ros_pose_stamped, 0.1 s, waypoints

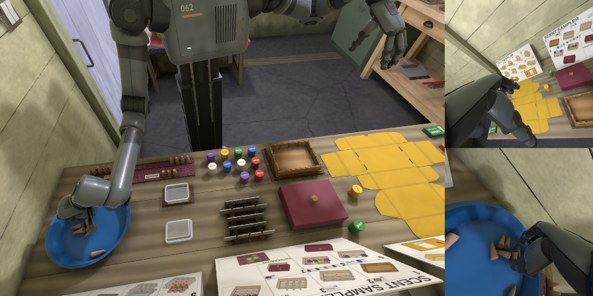R 395 -547 873, -21 0 -98, -21 -98 5, 9, tips 17 29 124, 25 64 125, 6 44 75, -13 40 67. L 372 420 1226, 1 0 -100, -98 -17 -1, 96, tips 17 13 122, 29 -106 123, 6 -107 125, -18 -107 121. Base. Camera 795 -207 1551, -59 21 -78, 35 94 -1
right_pose: {position: {x: 0.3949, y: -0.5469, z: 0.8725}, orientation: {x: 0.989, y: -0.109, z: -0.103, w: 0.013}}
right_gripper: {position: 0.0087}
right_thumb: {thumb_x: 0.0169, thumb_y: 0.0287, thumb_z: 0.1235}
right_index: {index_x: 0.0251, index_y: 0.0642, index_z: 0.1253}
right_middle: {middle_x: 0.0056, middle_y: 0.0437, middle_z: 0.0748}
right_ring: {ring_x: -0.0131, ring_y: 0.0402, ring_z: 0.0665}
left_pose: {position: {x: 0.3723, y: 0.4197, z: 1.2258}, orientation: {x: -0.766, y: 0.643, z: -0.002, w: 0.004}}
left_gripper: {position: 0.0960}
left_thumb: {thumb_x: 0.0169, thumb_y: 0.0126, thumb_z: 0.1220}
left_index: {index_x: 0.0291, index_y: -0.1060, index_z: 0.1235}
left_middle: {middle_x: 0.0056, middle_y: -0.1069, middle_z: 0.1246}
left_ring: {ring_x: -0.0180, ring_y: -0.1070, ring_z: 0.1210}
base: {forward: 0.0000, left: 0.0000, turn_left: 0.000}

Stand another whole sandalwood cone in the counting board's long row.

right_pose: {position: {x: 0.3971, y: -0.5482, z: 0.8611}, orientation: {x: 0.989, y: -0.111, z: -0.101, w: 0.015}}
right_gripper: {position: 0.0090}
right_thumb: {thumb_x: 0.0161, thumb_y: 0.0287, thumb_z: 0.1235}
right_index: {index_x: 0.0247, index_y: 0.0643, index_z: 0.1253}
right_middle: {middle_x: 0.0056, middle_y: 0.0437, middle_z: 0.0741}
right_ring: {ring_x: -0.0132, ring_y: 0.0402, ring_z: 0.0660}
left_pose: {position: {x: 0.3706, y: 0.4201, z: 1.2261}, orientation: {x: -0.762, y: 0.648, z: -0.004, w: 0.000}}
